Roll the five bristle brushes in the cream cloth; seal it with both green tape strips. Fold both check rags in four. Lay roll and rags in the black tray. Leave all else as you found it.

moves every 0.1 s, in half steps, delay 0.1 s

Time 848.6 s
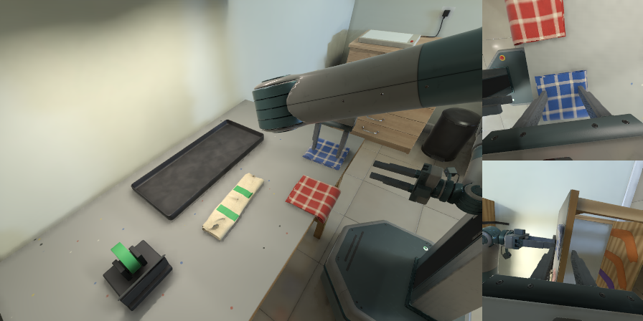C542 R609647394421510560508599494043e717624416 L573643414500600500417500556079e518556353

R503500499500500500497
hold
hold
L501498498
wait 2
L499498497
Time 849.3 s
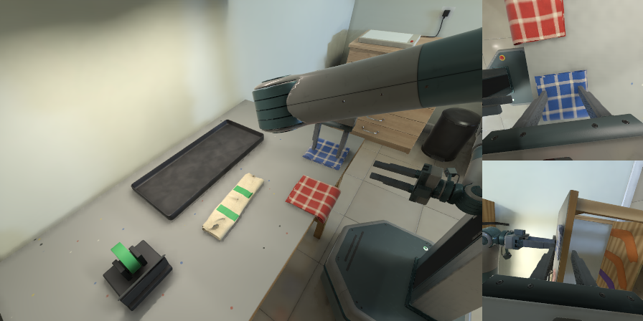C542 R609647394421510560508599494044e717624415 L573643414500600500417500556079e518556352

hold
hold
hold
L502502501
L502506501
L503512499e503502503
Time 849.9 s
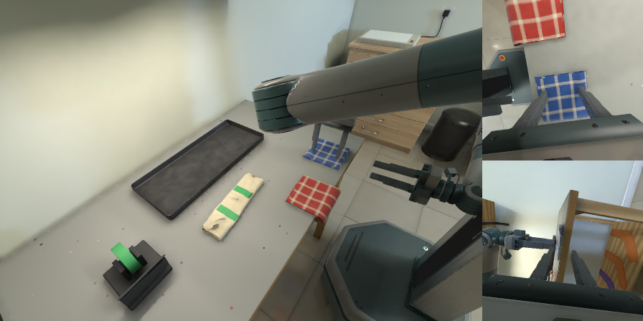C542 R609647394421510560508599494044e717624415 L573643414500600500417500556079e518556352

L503516499
L503516499
L502512501
L501506498
hold
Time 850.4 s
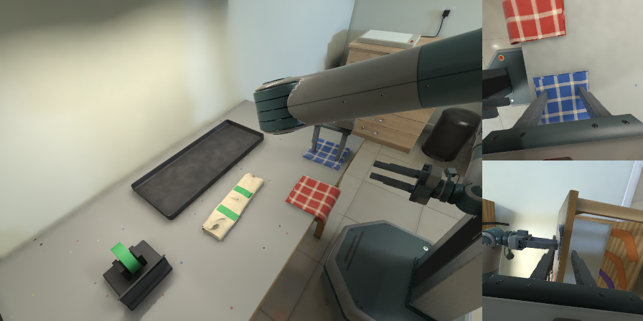C542 R609647394421510560508599494044e717623415 L573646414500600500417500556079e519558353

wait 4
L502500501
hold
hold
L500502500500504500500
L500500500500508500500
L502500501499516502500
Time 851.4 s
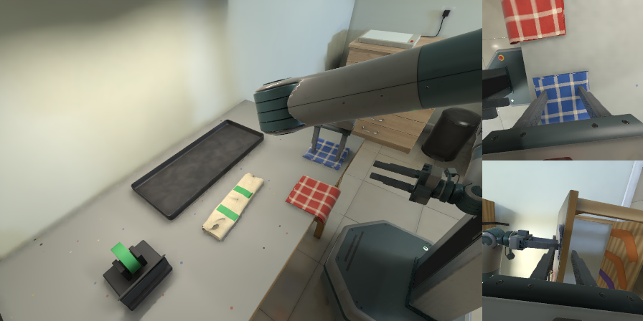C542 R609647394421510560508599494044e717623415 L573647414500600500418500557079e519558352

L502500501499524502500
L502502501499530502500
L503500499500534500500
L503500499502534501500
L503500499502534501500
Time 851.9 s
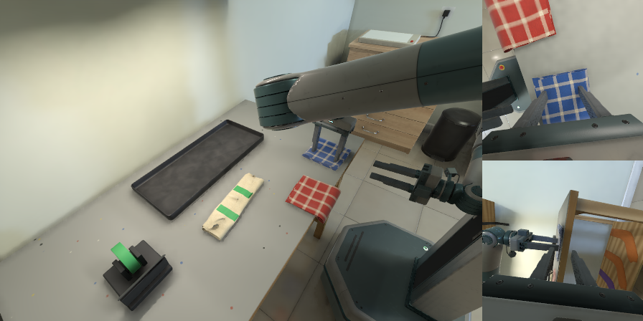C542 R609647394421510560508599494044e717623415 L573647414500600500429500570079e519556354

L502502501500534500500
L502502501500534500500
L504500502500536500500
L504500500501536503500
L504500500501536503500
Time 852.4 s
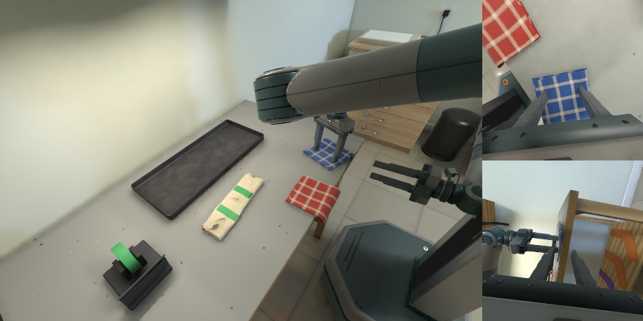C542 R609647394421510560508599494044e717623415 L574647415501600500449501586079e519554356

L504500500501534503500
L502500501500534500500
L503502499500534500500
L503502499500534500500
L505500498502534501500
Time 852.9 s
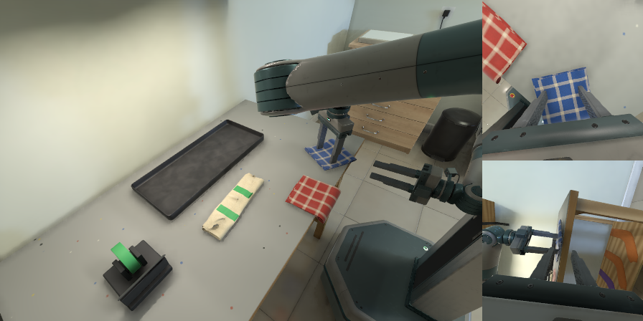C542 R609647394421510560508599494044e717623415 L574647415500600499473501596079e519551358

L507500499502534501500
L507500499502534501500
L507500499500536500500
L510500498500536500500
L510500498500536500500
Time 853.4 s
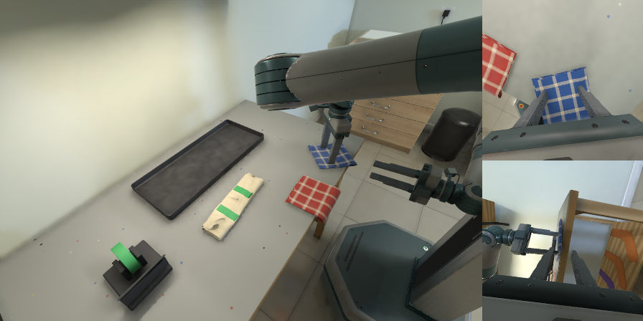C542 R609647394421510560508599494044e717623415 L575647415500600500498500600079e519549360

L511500496502534501500
L511500496502534501500
L513500495502534501500
L512500497500534500500
L513500495500534500500
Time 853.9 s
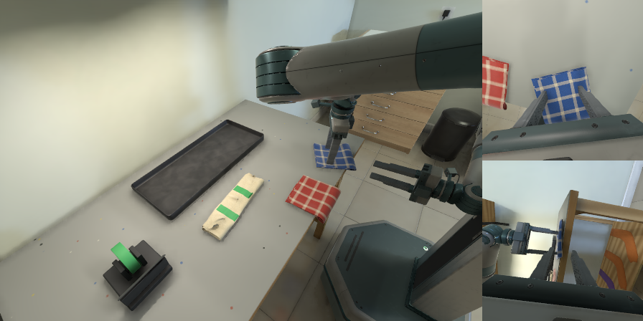C542 R609647394421510560508599494044e717623415 L577647414499600500524500597079e519546363

L513500495500534500500
L513500495501534498500
L513500495501534498500
L513500495500532500500
L512500497502526501500
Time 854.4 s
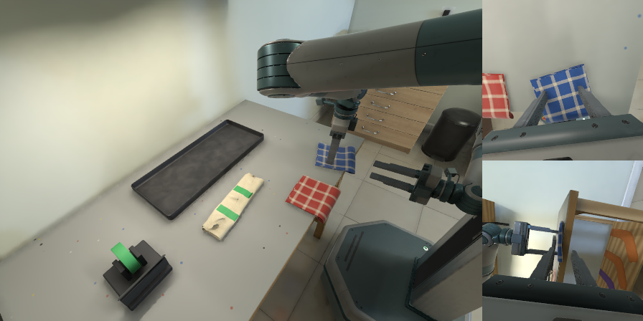C542 R609647394421510560508599494044e717623415 L580647413500600499548501588079e520544365

L510500498502518501500
hold
hold
hold
hold
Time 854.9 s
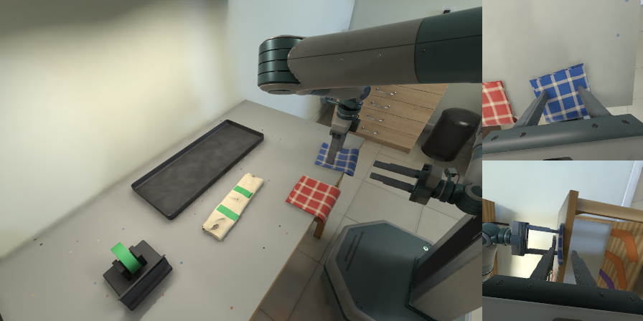C542 R609647394421510560508599494044e717623415 L581647413499600500559501581079e520543367

L503500499501502498500
L504500500501504498500
L505500498501508498500
L506500496501512498500
L507500494501514498500
L507500494501516498500
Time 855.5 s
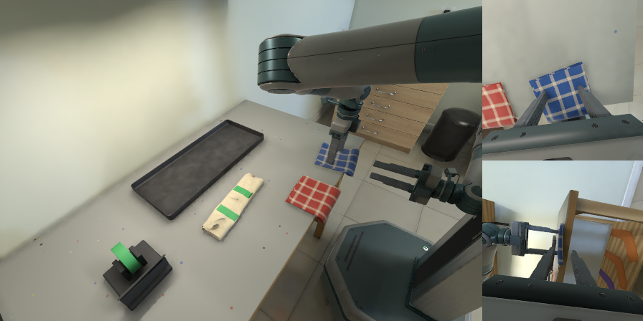C542 R609647394421510560508599494044e717623415 L582647412500600500563500578079e520543367

L509500495502516501500
L508500497502514501500
L506500496501510498500
L505500498501508498500
hold
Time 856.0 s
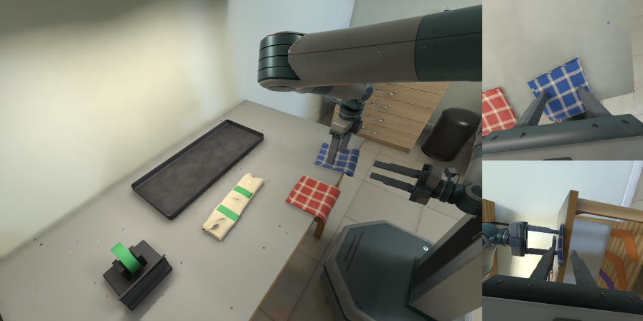C542 R609647394421510560508599494044e717623415 L583647411500600500571500571079e521542368

L503502499
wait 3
R497498503500498500500
R490498509500494500497
R479500519502488501507
R470500529501484503496
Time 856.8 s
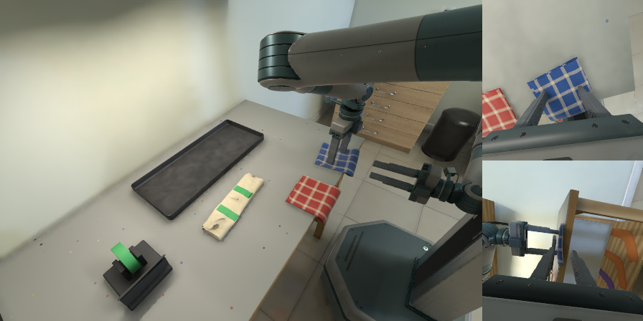C542 R608647395420510559508599494041e717623416 L583647411500600500572500570079e521542368

R463500534503482503500
R459500535501484503495
R458500532503486503500 L503500499
R460500528501488503500
R468500523e479500539
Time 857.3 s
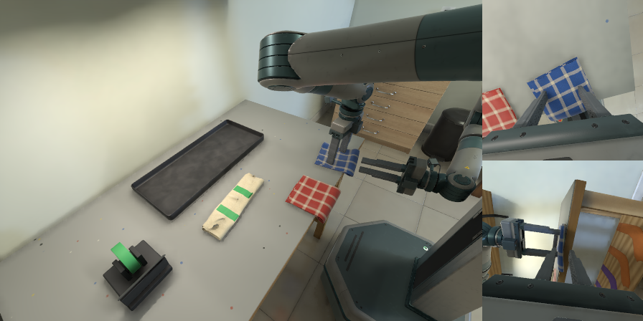C542 R600647401414508550507600496032e715623428 L583647411500600500572500570079e521542368

R478500517500494500500
R488498508
R495498502500498500503
hold
R501500498502500501495
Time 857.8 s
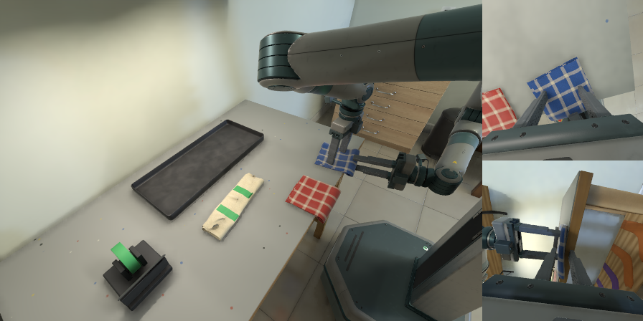C542 R595647405412508546507600496035e712623434 L583647411500600500572500570079e521542368

hold
hold
R501498498
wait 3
R501498498500500500503
hold
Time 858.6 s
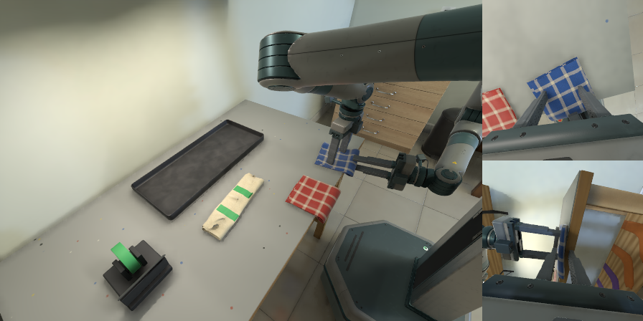C542 R595647405412507546506600497030e711623433 L583647411500600500572500570079e521542368

R501498498500500500490
hold
hold
hold
R500500500500500500494
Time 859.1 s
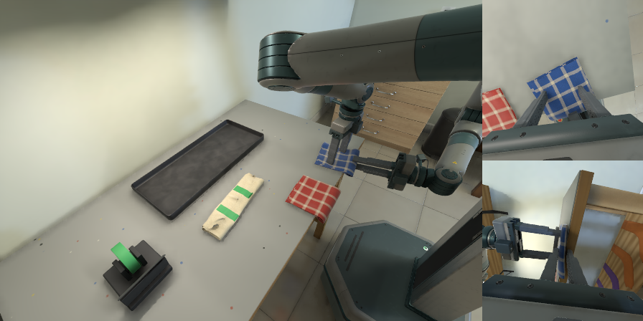C542 R595647405412507546506600497021e711623433 L583647411500600500572500570079e521542368

hold
R500498500500500500494
hold
R501498498500500500495
hold
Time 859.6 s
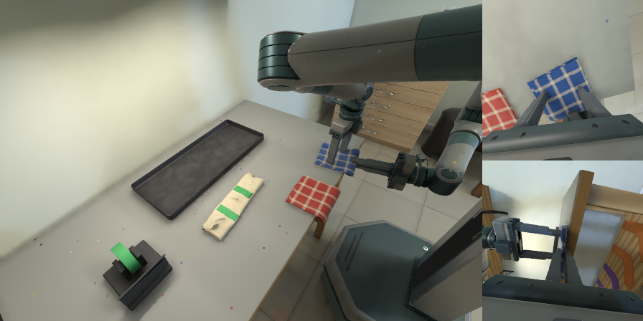C542 R595647405412507546506600497005e711623433 L583647411500600500572500570079e521542368

hold
R500498500
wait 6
L499490497501496498500
L494476493501492498495
R501496498 L483454484501482498500
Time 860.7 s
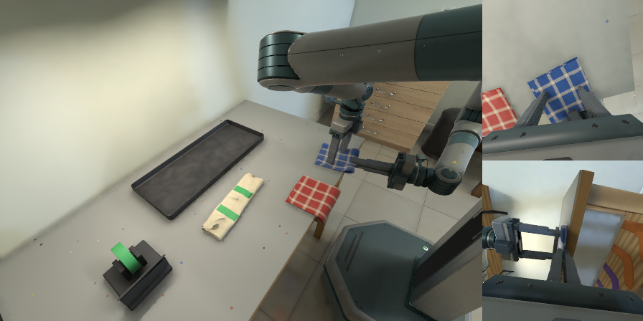C542 R595647405412507546507600497005e711623433 L583646411500600500571500570079e521542368

R501494498498500499500 L472436475502474501500
R500490500499500497500 L461430468500466500500
R500490500497500497500 L454430465500462500495
R499488502498500495500 L449438461500460500500
R497486501 L448444460500460500496
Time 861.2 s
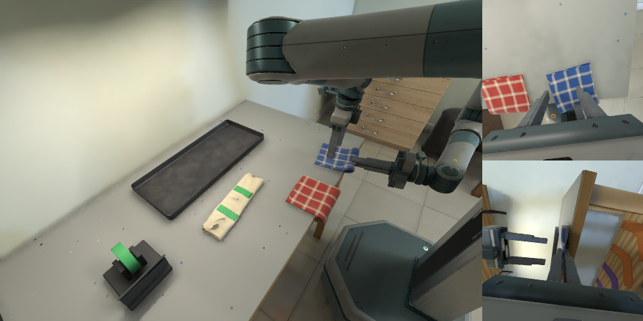C542 R595646405412509546508600495005e712623434 L575633405501600501554499584069e515534358

R497484501498500495500 L446452459500462500500
R497484501498502495500 L446456459498462499497
R497484501498502495500 L446460459498462499500
R497484501497502497500 L446462459498460499497
R497482503495500496500 L446464459499460502500
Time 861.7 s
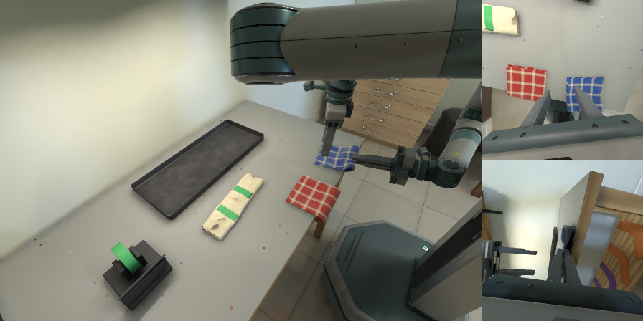C542 R594643405413514547512599494005e712623433 L563623397501600501527499596059e509526340

R496480505496500494500 L448466460499460502496
R495476507496500494500 L447466462499460502500
R495474507496502494500e500502500 L448468464500460500497e494474428
R492472508496502494500e493502501 L450468465500460500500
R492470509497502492500 L451472466500462500497
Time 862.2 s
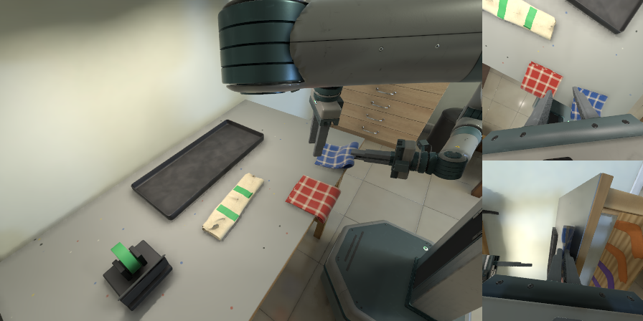C542 R592638407414520546517598490005e713623433 L551616388500600501497499600052e507521323

R488466512497502492500 L453474467498462499500
R487464514495502491500 L453476469498460499496
R484460517495504491500 L456478470498460499500
R482456521495504491500 L458482471499460502497
R479452524493504491500 L460484472499462502500
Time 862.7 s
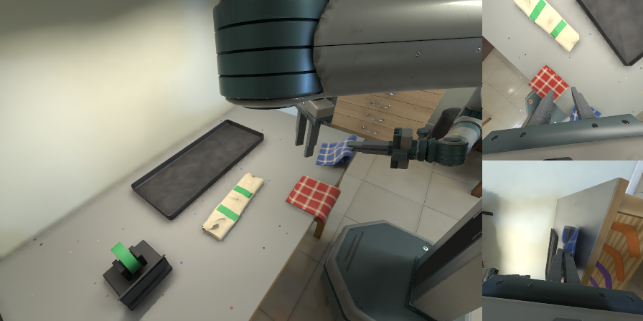C542 R589631409416527547523596487005e710624432 L541611381501600500468500595042e508517308

R478450530493504491500 L459484474499460502496
R475448533493504491500e451510498 L459484474500460500500
R473446536494506489500e442510497 L459486474500460500497
R473446538494506489500e434510496 L459486474500460500500
R470444539492508488500e430510491 L459486474500462500496
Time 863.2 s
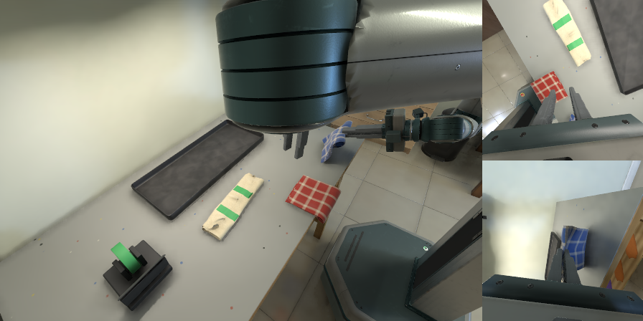C542 R583620416420536548531593481005e702626431 L532608375501600501441500581035e509516297

R471446542494508489500 L460488476500462500500
R472446540493506491500 L464490478500464500500
R477456534495506491500 L473492482499472502500
R485468524496504494500 L481492488499480502500
R494482513 L492494494
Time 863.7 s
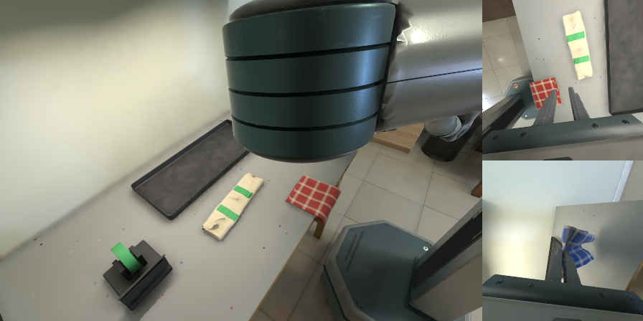C542 R576609424426544550537590475005e687627429 L524606370501600501422500563031e512516289

hold
hold
hold
hold
hold
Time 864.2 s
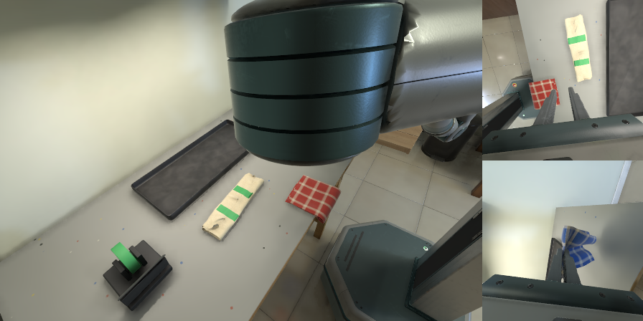C542 R576608425426545550537589475005e684627428 L523606369500600501420500560031e512516288

hold
L504498502
hold
hold
hold
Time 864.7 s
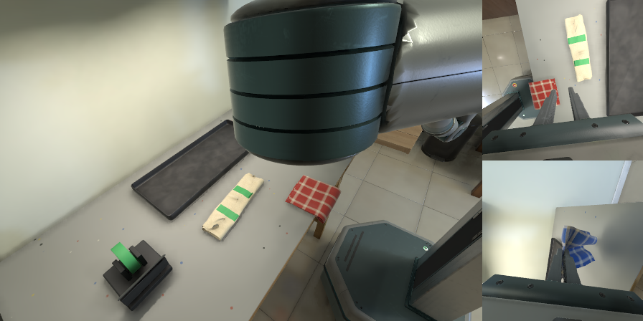C542 R576608425426545550538589475005e684627428 L523606369500600501420500561031e512516288

hold
hold
hold
hold
hold
